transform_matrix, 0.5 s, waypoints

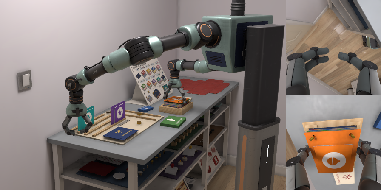R 625 -140 74, 0 -3 -100, 92 40 -1, 116, tips 0 -68 146, 12 65 147, -12 65 147. L 314 730 143, 1 1 -100, -37 -93 -2, 21, tips 0 20 129, 12 -18 130, -12 -18 130. Base. Camera -1072 1438 741, 76 -59 -26, -61 -79 0
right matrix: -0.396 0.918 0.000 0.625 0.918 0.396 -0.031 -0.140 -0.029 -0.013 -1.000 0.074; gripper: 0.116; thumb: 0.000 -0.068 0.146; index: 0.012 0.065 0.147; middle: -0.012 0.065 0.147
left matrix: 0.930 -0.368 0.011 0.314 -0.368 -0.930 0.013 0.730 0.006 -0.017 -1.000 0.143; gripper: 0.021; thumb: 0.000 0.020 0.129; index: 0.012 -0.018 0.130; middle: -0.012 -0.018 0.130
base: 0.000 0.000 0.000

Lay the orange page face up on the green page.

right matrix: -0.396 0.918 -0.002 0.626 0.918 0.396 -0.032 -0.141 -0.029 -0.015 -0.999 0.073; gripper: 0.126; thumb: 0.000 -0.081 0.143; index: 0.012 0.079 0.144; middle: -0.012 0.079 0.144
left matrix: 0.930 -0.368 0.011 0.314 -0.368 -0.930 0.013 0.730 0.006 -0.016 -1.000 0.144; gripper: 0.020; thumb: 0.000 0.019 0.129
base: 0.000 0.000 0.001
